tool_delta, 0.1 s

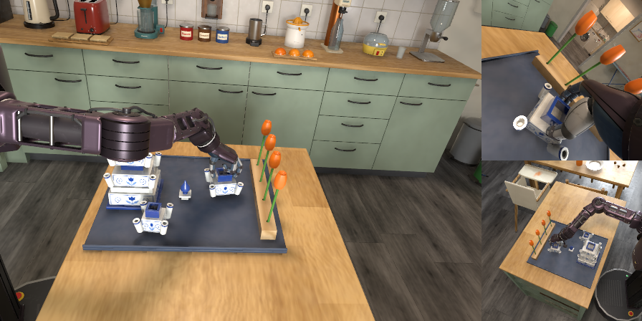R 5 597 854, -1 100 0, 97 1 25, 48, tips 13 9 105, 20 69 106, 5 69 105, -8 34 56, -18 33 50. Base. Camera 1534, 5 54 84, 100 -9 0

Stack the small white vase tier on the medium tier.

R500500501500500500498t500503500i500498499m500497500r500500499l500500501 B500500500
